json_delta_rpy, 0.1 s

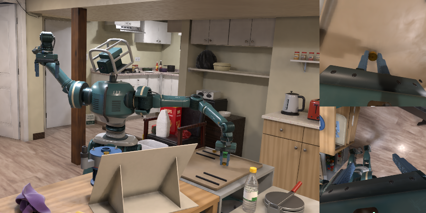R 297 -291 467, 0 0 -100, 0 -100 0, 110. L 173 729 30, 1 0 -100, -11 -99 0, 24. Base. Camera 1947 683 652, -97 -19 -18, -20 98 5

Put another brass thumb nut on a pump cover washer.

{"left": {"position": {"x": 7.6, "y": -12.0, "z": 12.5}, "rotation": {"roll": 0.1, "pitch": -0.1, "yaw": 1.4}, "grip": 0.17}}
